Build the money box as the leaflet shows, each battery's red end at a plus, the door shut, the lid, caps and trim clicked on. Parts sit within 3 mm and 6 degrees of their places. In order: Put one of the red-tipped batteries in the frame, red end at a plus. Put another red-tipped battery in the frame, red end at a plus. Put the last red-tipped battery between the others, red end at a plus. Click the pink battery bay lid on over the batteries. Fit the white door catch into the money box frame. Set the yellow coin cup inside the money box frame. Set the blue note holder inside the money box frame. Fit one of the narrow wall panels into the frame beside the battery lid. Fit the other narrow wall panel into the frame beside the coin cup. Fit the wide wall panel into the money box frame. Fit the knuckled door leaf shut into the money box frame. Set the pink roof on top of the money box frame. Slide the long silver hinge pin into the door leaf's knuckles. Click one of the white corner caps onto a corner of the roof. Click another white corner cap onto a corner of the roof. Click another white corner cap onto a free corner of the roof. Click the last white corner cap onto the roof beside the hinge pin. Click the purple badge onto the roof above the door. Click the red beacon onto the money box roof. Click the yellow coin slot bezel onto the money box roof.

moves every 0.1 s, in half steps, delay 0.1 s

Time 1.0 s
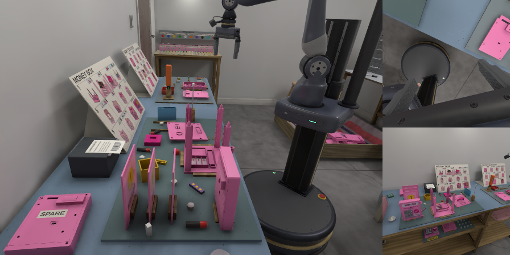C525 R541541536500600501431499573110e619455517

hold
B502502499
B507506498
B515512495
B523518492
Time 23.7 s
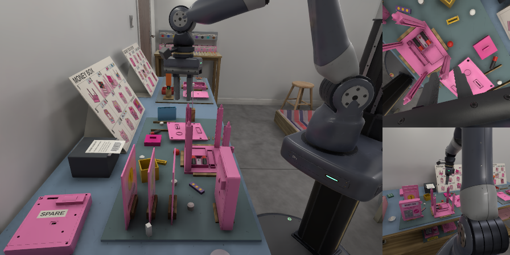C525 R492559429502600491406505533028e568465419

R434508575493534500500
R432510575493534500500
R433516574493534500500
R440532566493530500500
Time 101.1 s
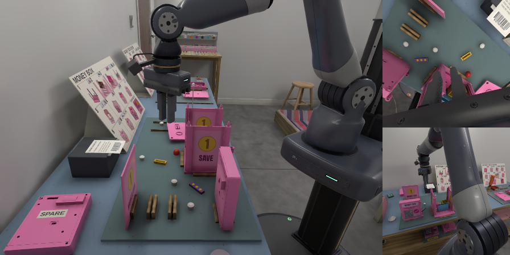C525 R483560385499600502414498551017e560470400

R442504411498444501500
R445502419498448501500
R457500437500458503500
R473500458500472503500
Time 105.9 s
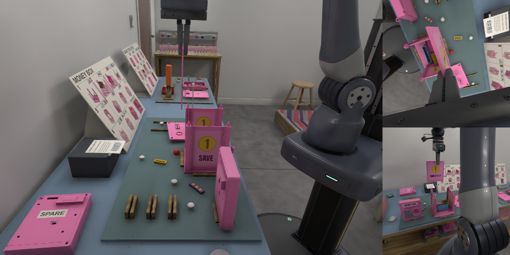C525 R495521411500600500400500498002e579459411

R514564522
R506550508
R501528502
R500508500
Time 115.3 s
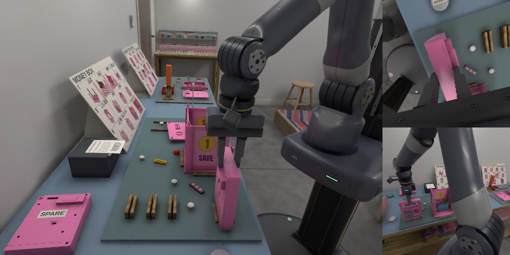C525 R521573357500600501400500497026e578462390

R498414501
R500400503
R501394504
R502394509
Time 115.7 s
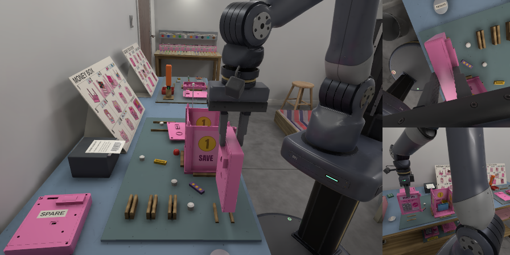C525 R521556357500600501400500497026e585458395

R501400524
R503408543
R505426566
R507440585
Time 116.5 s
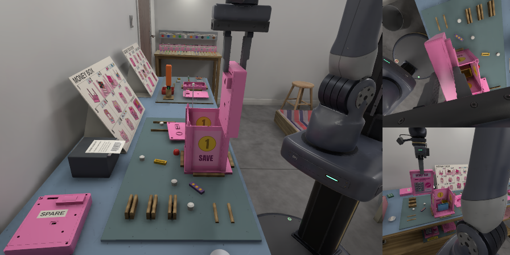C525 R523524382500600501400500498026e602453408

R506474604
R508484600
R507514588
R505544569
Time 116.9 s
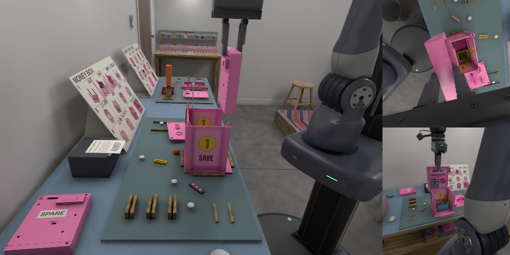C525 R525519404500600501400500498026e608452411

R502554539
R501548514
R500528503
hold
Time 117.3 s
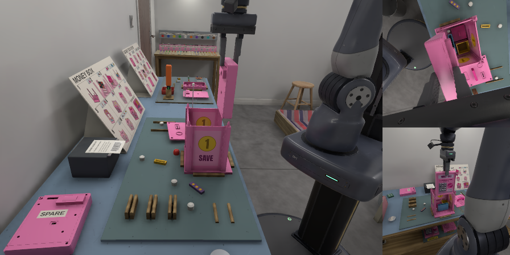C525 R526530414500600501400500498026e608452412

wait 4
R500500500
hold
hold
R500498500
hold
hold
R503502500
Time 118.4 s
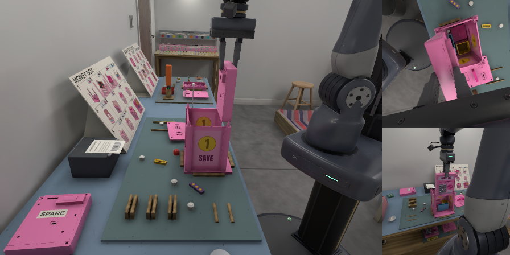C525 R525531413500600501400500498026e607452412

R503506500
R503510500
R501516502
R501518502
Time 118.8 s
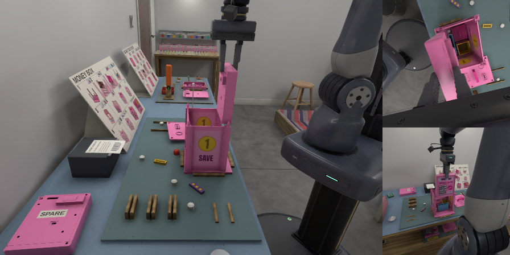C525 R526533413500600501400500498026e607452412

R500516500
R500508500
R500502500
hold
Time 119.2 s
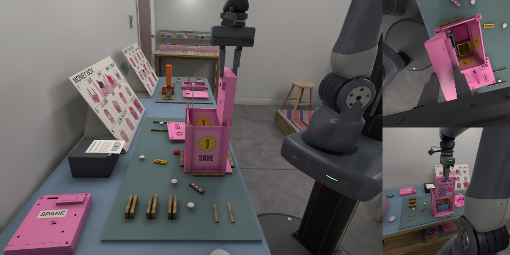C525 R526536414500600501400500498026e606453412

hold
R500520500
R501542502
R501560502
R500568500
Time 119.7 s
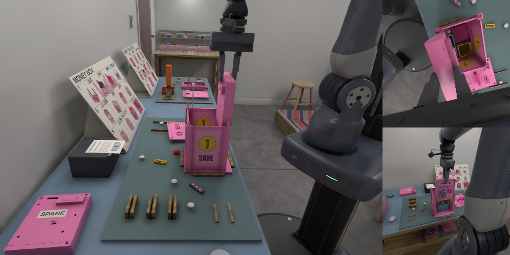C525 R526541414500600501400500498026e605453412

R500572500
R503572500
R503570500
R500566500
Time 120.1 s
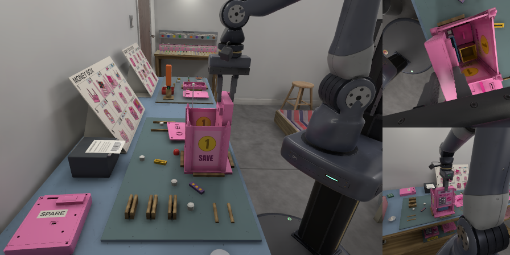C525 R526557413500600501400500497026e598454412

R500550500
R501534502
R503516500
hold
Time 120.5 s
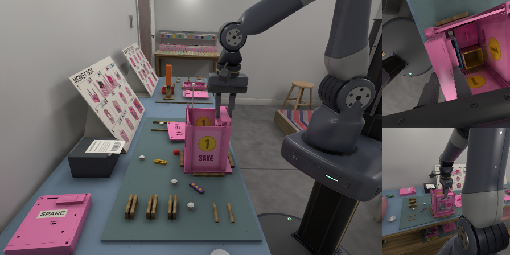C525 R526568413500600501400500497026e590455412

hold
hold
R500502500
R500508500
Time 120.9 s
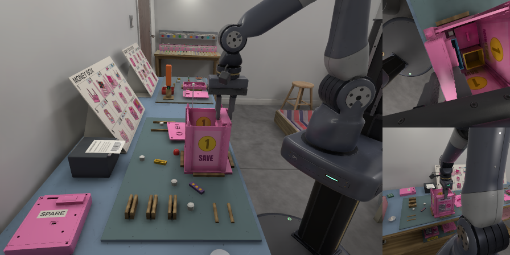C525 R526569413500600501400500497026e590455412

R497508500
hold
R497502500
R500504500
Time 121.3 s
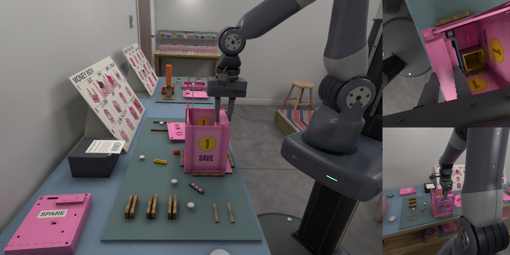C525 R526571413500600501400500497026e588456412

hold
hold
R500502500500500500510
R500502500500500500506
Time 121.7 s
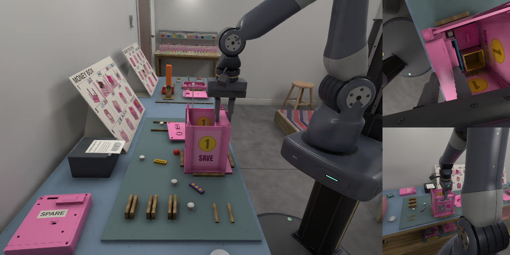C525 R525571413500600501400500497026e588456412

hold
hold
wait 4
R500474503500500500503
R496446505
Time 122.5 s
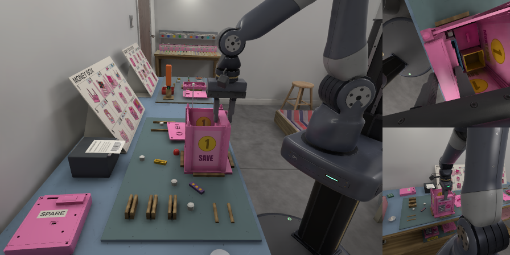C525 R525571413500600501400500497032e588456412

R490430523498498501500
R478434544498496501490
R467464568500494503500
R459498584500494503500
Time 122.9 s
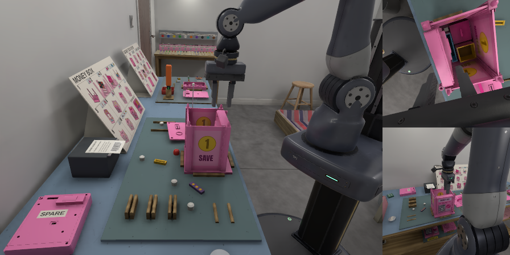C525 R523558418499600500400499496033e594454413

R454516591500494503500
R455520590500494503500
R455522590501494504500
R455522590501494504500
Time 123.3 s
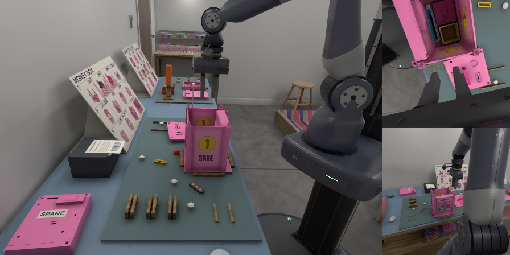C525 R513560437498600499400498491025e584457419

R454524591501492504500
R457526588501492504500
R461538578500494503500
R469552562500496503500
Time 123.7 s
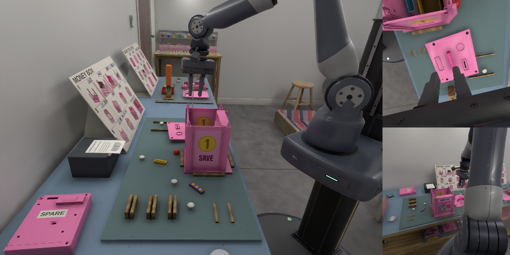C525 R503565457495600499401495485025e573463429

R482554536
R494546515
R500526503
hold
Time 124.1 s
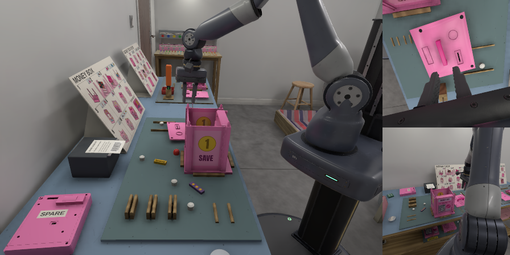C525 R499576466494600498402494484025e565470435

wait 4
R502498499
hold
hold
R502518493
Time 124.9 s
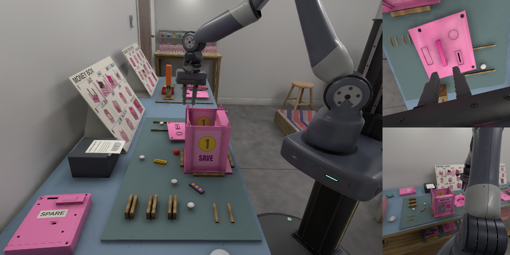C525 R499577466494600498402494484025e564470436

R503538490
R503548488
R505552486
R503552488
